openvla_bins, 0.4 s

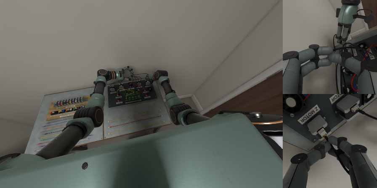R 69 -146 906, -33 -4 94, -87 -37 -32, 0, tips 0 -6 146, 12 5 148, -12 2 146. L -70 -171 767, 83 -21 52, 17 98 13, 0, tips 0 5 129, 12 -3 130, -12 -3 131. Base. Camera 812, 0 -51 -86

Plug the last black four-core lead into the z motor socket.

128 130 130 127 128 128 0 128 128 128 128 128 128 128 128 128 128 128 128 128 128 128 0 128 128 128 128 128 128 128 128 128 128 128 128
